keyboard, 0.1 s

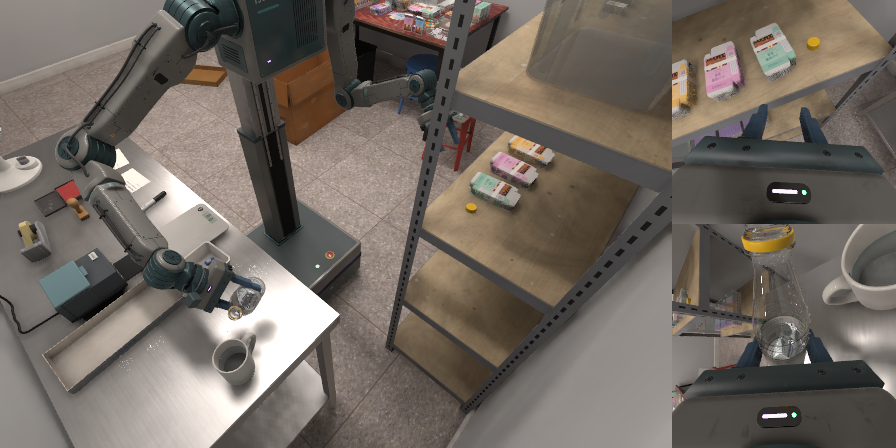R -236 782 431, 75 66 0, -53 61 -60, 56. L 342 711 936, 42 68 -60, -90 20 -40, 46. Camera 1740, -2 76 65, 100 3 0

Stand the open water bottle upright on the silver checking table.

R> d5 f1 s1 k3 e2 j1 x4
